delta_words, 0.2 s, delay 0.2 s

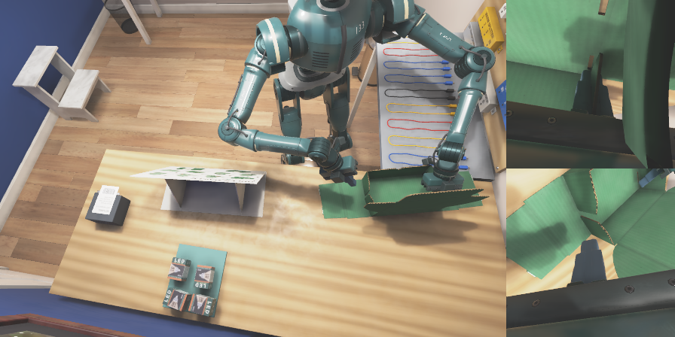R 242 900 332, 59 77 -24, 77 -63 -10, 0. L 551 1013 278, 0 80 -60, 100 0 -1, 2. Base. Camera 1035, -10 91 40, 99 11 0

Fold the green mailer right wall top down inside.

R left 107 down 2 near 15 cw 9 tipright 7 L right 1 down 2 tipaway 0 close 2 B500500500
